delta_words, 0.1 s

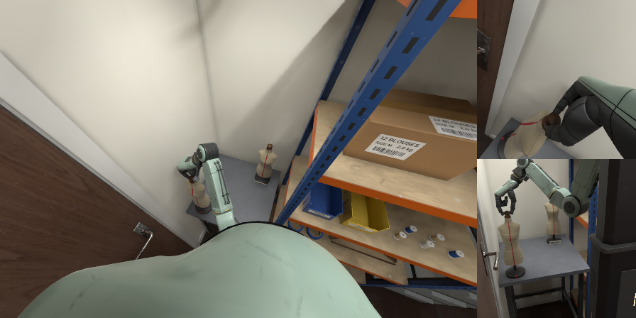R -239 700 419, 0 100 0, -94 0 35, 13, tips 20 34 149, 21 79 151, 8 53 84, -13 51 75. Base. Head 21 52. Camera 1085, 0 79 61, 100 0 0

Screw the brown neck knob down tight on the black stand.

R near 1 tipaway 0 open 7t499495499i501505499m500500500r500500500 B500500500
